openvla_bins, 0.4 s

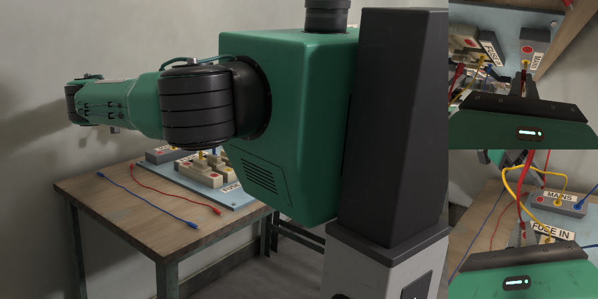R -114 -28 1355, -76 50 42, 29 -33 90, 11. L -225 -59 1447, 52 54 66, -63 -27 72, 11. Base. Camera 558, 2 -94 -34

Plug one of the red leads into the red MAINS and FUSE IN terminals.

128 131 129 128 128 128 0 127 131 128 128 128 128 0 128 128 128
